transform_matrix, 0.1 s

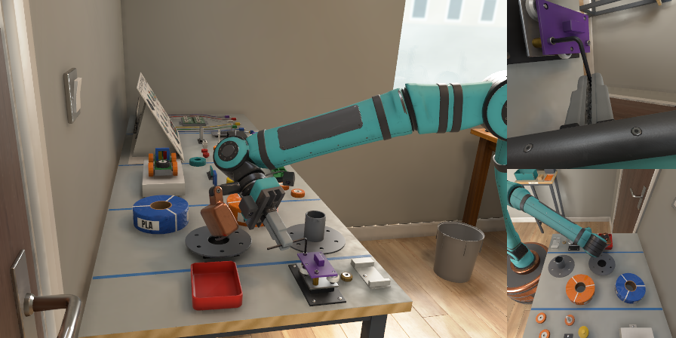R 666 -51 87, -38 78 -50, -22 45 86, 3. Base. Camera 817 696 494, -11 -94 -32, -99 10 4
matrix: -0.899 -0.219 -0.379 0.666 -0.438 0.453 0.777 -0.051 0.002 0.864 -0.503 0.087; gripper: 0.003
base: 0.000 0.000 0.000

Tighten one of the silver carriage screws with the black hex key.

matrix: -0.903 -0.214 -0.373 0.666 -0.430 0.454 0.780 -0.051 0.002 0.865 -0.502 0.084; gripper: 0.000
